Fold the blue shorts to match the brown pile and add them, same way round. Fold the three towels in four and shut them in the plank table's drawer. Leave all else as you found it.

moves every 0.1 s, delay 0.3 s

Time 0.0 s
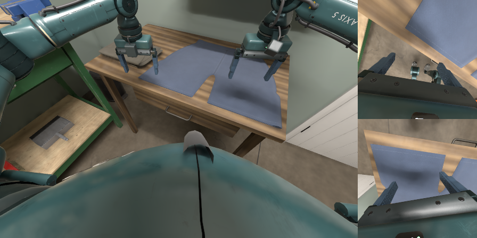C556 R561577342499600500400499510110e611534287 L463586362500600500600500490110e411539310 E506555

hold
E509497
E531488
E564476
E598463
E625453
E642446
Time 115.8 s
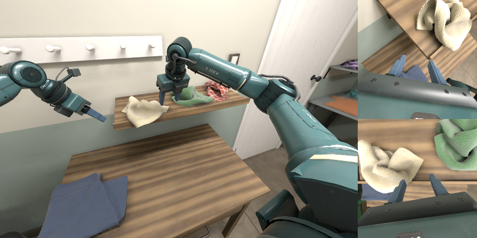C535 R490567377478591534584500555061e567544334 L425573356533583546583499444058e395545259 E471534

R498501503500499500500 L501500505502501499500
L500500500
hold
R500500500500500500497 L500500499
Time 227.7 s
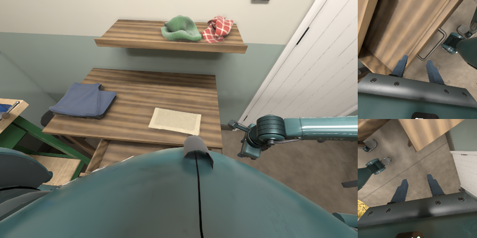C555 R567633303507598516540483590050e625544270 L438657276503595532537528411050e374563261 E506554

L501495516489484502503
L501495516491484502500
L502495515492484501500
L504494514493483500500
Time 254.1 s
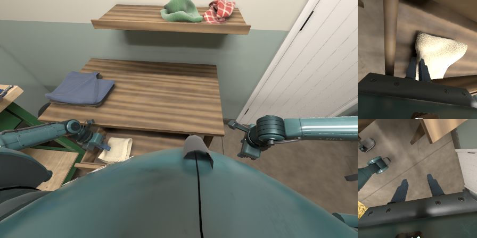C555 R567633303507598516540483590050e624544270 L406670317530595497595470490008e377568264 E506554

L493484501
L494481501500500502508
L493478501500500503500
L494476501500500504503
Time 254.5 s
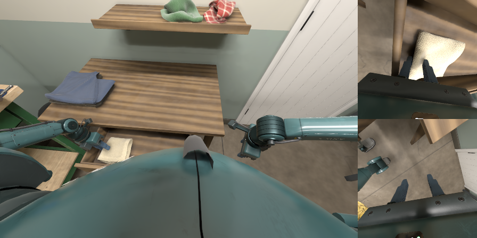C555 R567633303507598516540483590050e624544270 L405666317530595497595470491034e376565263 E506554

L497475500500500506500
L499475501500499506500
L501475501500499506500
L503476501501500506504
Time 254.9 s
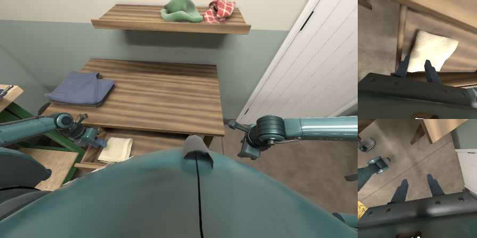C555 R567633303507598516540483590050e625544270 L403656317524597498597476491040e373558261 E506554

L504476502501501506500
L505477503500500506500
L508478504500500506500
L509479504500500505504
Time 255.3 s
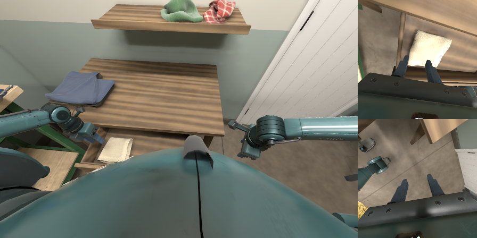C555 R567633303507598516540483590050e625544270 L404646318515599499599485491044e371553259 E506554

L510479505500500505500
L510481505500500505500
L511483506501500505500
L510485505501500504500
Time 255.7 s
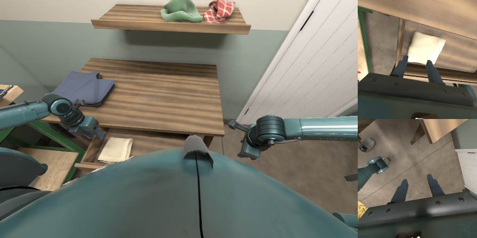C555 R567633303507598516540483590050e625544270 L407637320506600499599494491048e371552260 E506554

L510487505500500503500
L507491503500500503503
hold
hold
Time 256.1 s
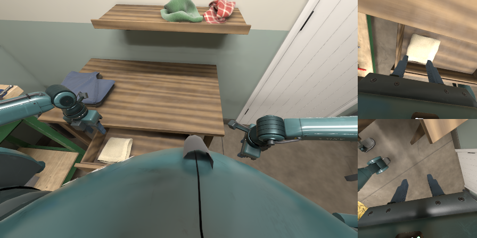C555 R567633303507598516540483590050e625544270 L411630322500600500600500491048e372553263 E506554

hold
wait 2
R500498500 L500498500
R500492500e500492500 L500492500e500490501
R500484500e500483500 L500484501e500481502
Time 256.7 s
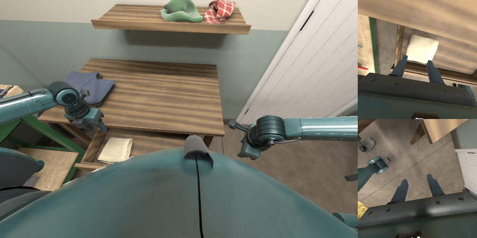C555 R567633303507598516540483590050e625544270 L412629322499600500600501491051e372553263 E506554

R500477501e500478500 L500477500e500477501
R500474500e501477498 L500474500e499478499
R500476500e501479499 L500476500e500479499
R500478500e500479500 L500478500e500479500
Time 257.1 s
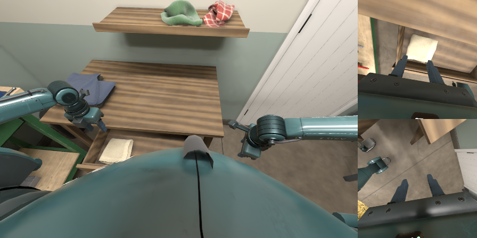C555 R567632303507598516540483590050e625544270 L412628322499600500600501491051e372552263 E506554

R500481500e500480501 L500481500e500480500
R500482500e500481500 L500482500e500481500
R500483500e499482501 L500483500e500481500
R500486500e499483502 L500487500e501483501
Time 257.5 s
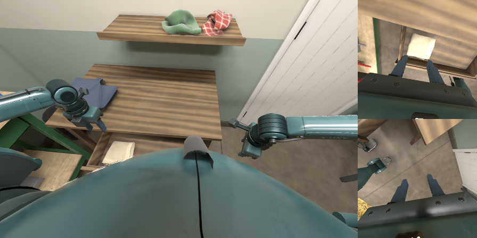C555 R567631303507598516540483590050e625543269 L412627322499600500600501491051e372552263 E506554

L500494500e501491501
hold
hold
hold
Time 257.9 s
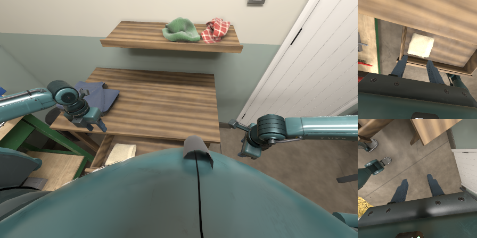C555 R567633303507598516540482590050e625544270 L412629322499600500600501491051e372553263 E506554

hold
E499498
E496482
E492459
E489443
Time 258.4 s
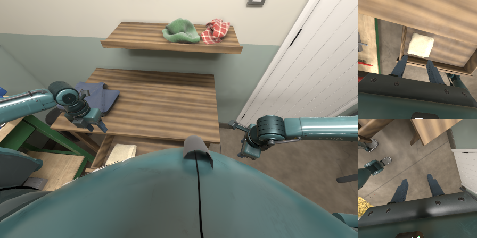C555 R567633303507598516540483590050e625544270 L412629322499600500600501491051e372553263 E506554

E490446
hold
hold
hold
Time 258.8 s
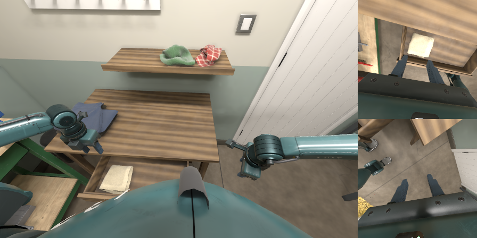C544 R564637304506598516537483591050e623548273 L409633317499600500600501495051e371557257 E504543

hold
hold
hold
hold
R498498506500500502500 L504492507502501499500
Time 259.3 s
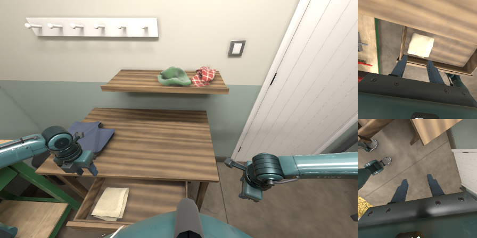C541 R564638304506598516536483592050e622549274 L408634316499600500600501496051e371558255 E503540

R497495513501500505500 L509483515505502499503
R496494518501501507500 L513477521507502499500
R496493518501501507500 L514475523508501499500
R495492519501501507500 L515474524508502499500
R494492520501501508500 L516473526509502499500
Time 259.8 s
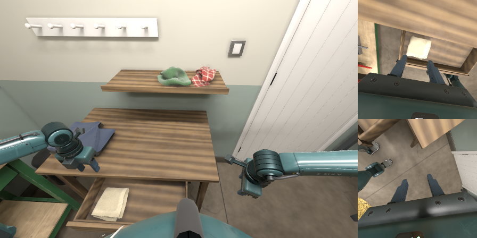C541 R562637308500599517537484591050e623549273 L411629321500600506600500494054e371558256 E503540

R494492521502501509500 L518472528510502499500
R494492521502500509500 L520471529510502499504
R494492521501500510500 L521471531510502499500
R493492521501501510500 L523471533511503498500
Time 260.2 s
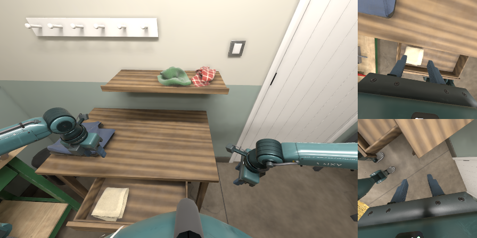C541 R560634317489598519540487591050e624548272 L418617332502598519600500492054e373559261 E503540

R492492521502501510500 L524471534511503498500
R491491520502501511500e499497502 L526471534512502499500
R491491519502501511500e499499501 L527472535512502499500e516502526
R492491519502501511500e500502500 L529472535511502498503e518500527
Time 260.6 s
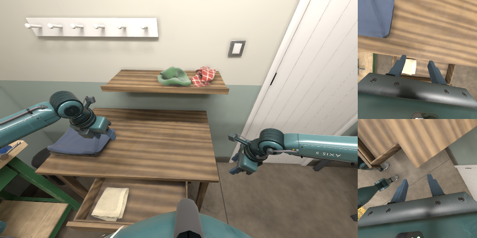C541 R557630326476595521543491590050e624548272 L427605346505594533599499488058e378562270 E503540

R492492517502501511500 L532472536510502498500e521500529
R491493515501501511500 L534472535510502498500
R491492514502501512500 L536471536510501498500
R491493512502501511500 L537471535510501498500
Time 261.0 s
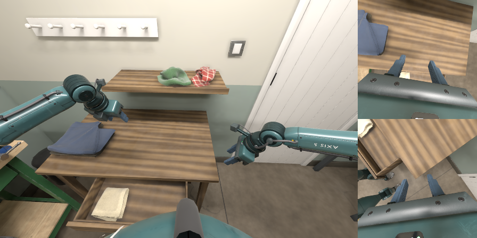C541 R554626334461589525545495589050e624548272 L440593361508588548599499485061e385563282 E503540

R491493511503501511500 L538473535510502499500
R490493511505501510497 L536475536510502499500
R491493510506501510500 L535478537510501498500
R491493509505501510500 L533481536510501498500
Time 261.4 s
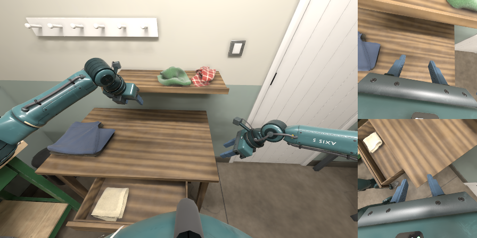C541 R550623339447580528547500588050e624551272 L455581376511580559598499483061e398562295 E503540

R491494509505501509500 L531485536510502498500
R491494509505501509500 L529488536509502498500
R490495507505501509500 L525494536508501499500e529494513
R491495506504501509500 L522497536507500499500
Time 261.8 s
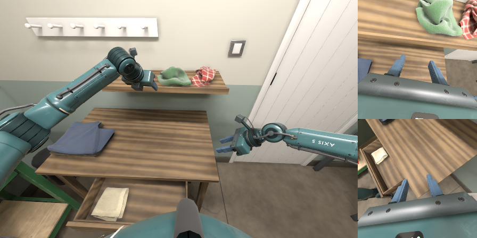C541 R546620343438570535548500588047e624555270 L469573391514570569598499480061e412560304 E503540

R492495505504501508500 L518502535506500499500
R492495505504501508497 L516505534505500499500
R492496503504501507500 L514507534504500499500
R493497502504501507500 L512508533504500499500
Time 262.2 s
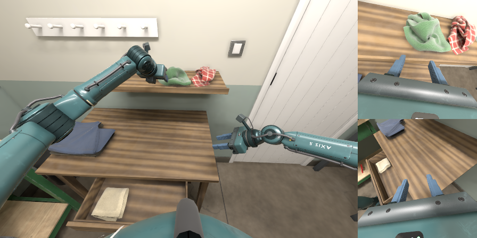C541 R542618346430559540549500587047e624559269 L479571406516563576598500479061e425558309 E503540

R494497502504501506500 L511509530504500499500
R495497501503501505500 L508509526503500499500
L504506516
hold
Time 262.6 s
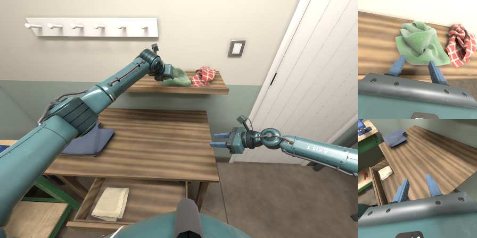C541 R539616348425549544551500586044e623565267 L485575421517558579598500479061e440555312 E503540

hold
hold
hold
L500501500
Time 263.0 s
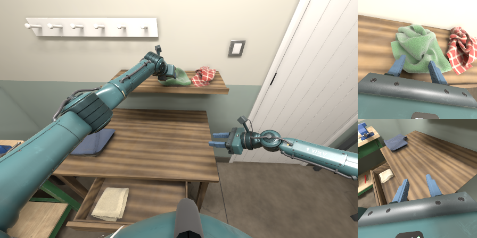C541 R539616348424547545551500586044e623566267 L486576424517558580598500479061e447553312 E503540

L500501500
L500501500
L500501500
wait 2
L500503501
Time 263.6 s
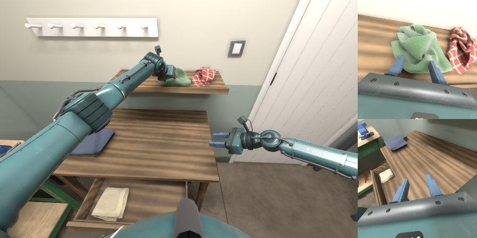C541 R539616348424547545551500586044e623566267 L486576424517558580598500479061e446553312 E503540

L500506502
L501508502
L501508503501499500500
L502507503
L501506502
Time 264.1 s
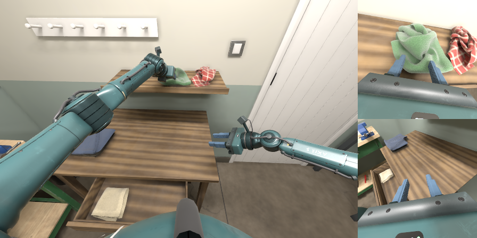C541 R539616348424547545551500586044e623566267 L486578425517558580598500479061e448554312 E503540

L500503501
L500501501500500500497
L500500500
hold
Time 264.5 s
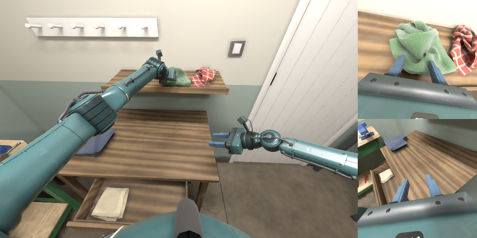C541 R539616348424547545551500586044e623566267 L486581426516557580598500480061e449554312 E503540

hold
hold
hold
L500500500500500500503
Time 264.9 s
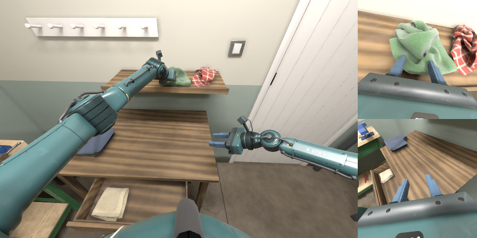C541 R539616348424547545551500586044e623566267 L486581426517557580598500480058e450554312 E503540

L500499501
hold
L500499500500500500497
hold
hold
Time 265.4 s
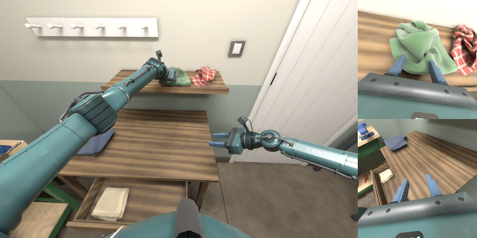C541 R539616348424547545551500586044e623566267 L486581426517557580598500480061e450554312 E503540

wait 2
L500501500
L500502500500500500503
L500503500
L501503500500500500497
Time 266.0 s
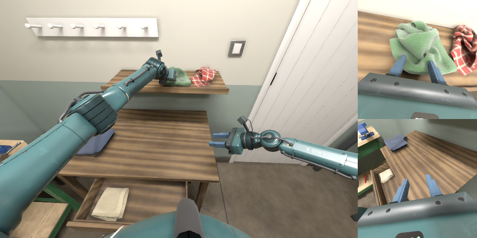C541 R539616348424547545551500586044e623566267 L486581426516557580598500480058e450554312 E503540

L500504500
L500504500
L500504500
L500503500
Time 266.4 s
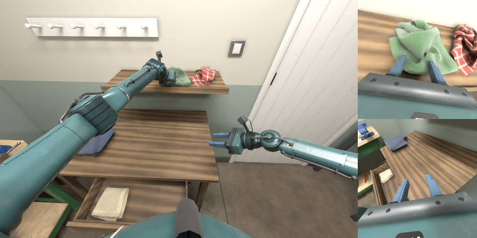C541 R539616348424547545551500586044e623566267 L486582426516557580598500480058e450555312 E503540

L500503500
L500504500500500500503
L500504500500500500494
L500504500500500500490
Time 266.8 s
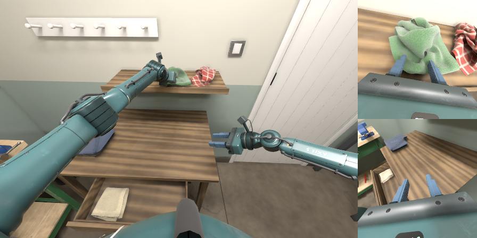C541 R539616348424547545551500586044e623566267 L486583426516557580598500480058e450555312 E503540

L500505500
L499504500500500500503
L499504500499500500494
L499504501499500500490
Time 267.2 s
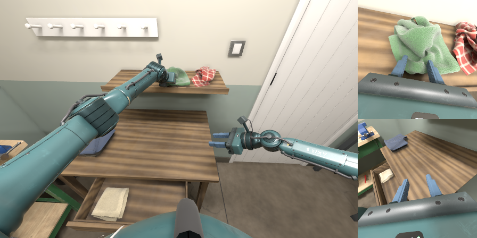C541 R539616348424547545551500586044e623566267 L487584426517557581598500480050e450556312 E503540

hold
L498504500499500501503
L498505500499500501496
hold
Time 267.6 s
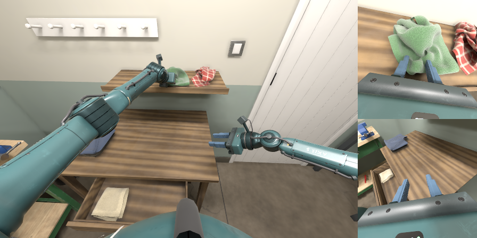C541 R539616348424547545551500586044e623566267 L487584426517557581598499479043e450556312 E503540

hold
hold
L498505501499499501490
L498505501499499501490
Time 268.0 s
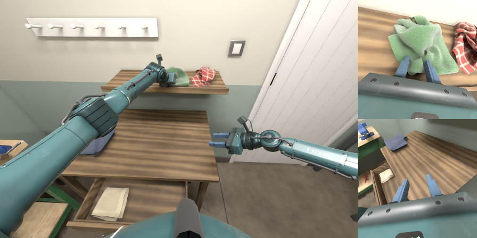C541 R539616348424547545551500586044e623566267 L487585426518557581598499479039e450556312 E503540

L498505500499500501503
hold
L498505500499500501495
L499505500499499501490
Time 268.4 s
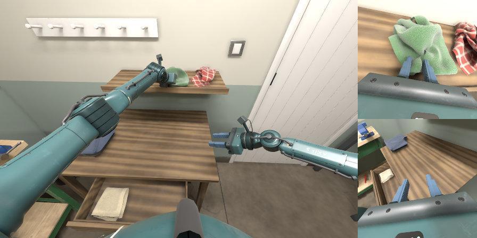C541 R539616348424547545551500586044e623566267 L486585426517556581598499479033e450556312 E503540

L499505500499499501496
L498505501499500501503
L498506501499500500492
L499505500499500500490
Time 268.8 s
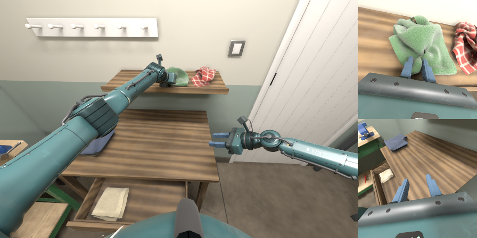C541 R539616348424547545551500586044e623566267 L487585426517556581598500480025e450556312 E503540

L499505500499500501490
L499505501499500501490
hold
hold
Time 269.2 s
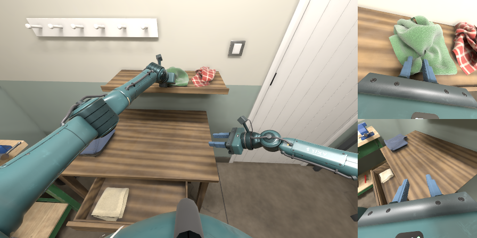C541 R539616348424547545551500586044e623566267 L487585426517556581598499479027e450556312 E503540

L498505500499499501494
hold
hold
hold
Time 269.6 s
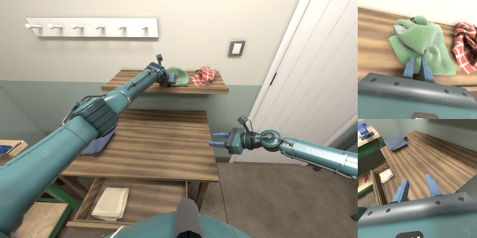C541 R539616348424547545551500586044e623566267 L487584426517556581598499479014e450556312 E503540

L498506500499500501493
hold
hold
L498505500
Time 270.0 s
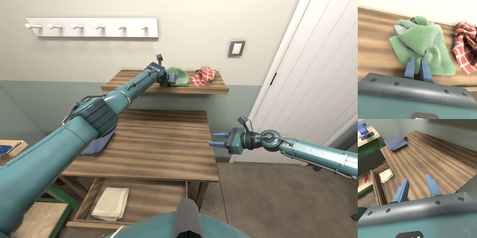C541 R539616348424547545551500586044e623566267 L487585426517556581598500479009e450556312 E503540

L498505500498499500495
hold
hold
hold
hold
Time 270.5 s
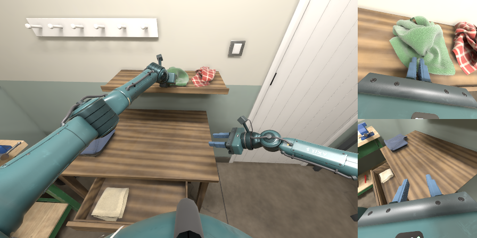C541 R539616348424547545551500586044e623566267 L487584426517556581598500480007e450556312 E503540

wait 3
L499495500
L498489500
L498483500499500501500
L499479499
R500500500 L500475498
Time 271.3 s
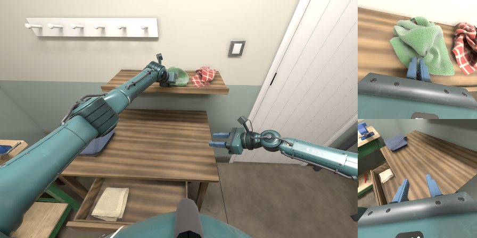C541 R539616347424547545551500586044e623566267 L486582426517557580598500480007e450555312 E503540

L499475498
L498474498499500500500
L498472497
L499469495
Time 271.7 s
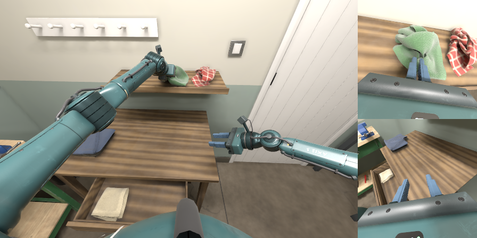C541 R539616348424547545551500586044e623566267 L486573425516558580598500480007e449551312 E503540

L499466494
L498464492
L497463489
L497464487
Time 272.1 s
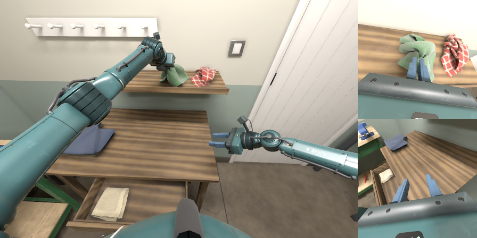C541 R539616348424547545551500586044e623566267 L486560423517558580598500480007e447546313 E503540

L497468485
L497475484e484493499
L496482482e480495499
L495490478497500501500e481499498
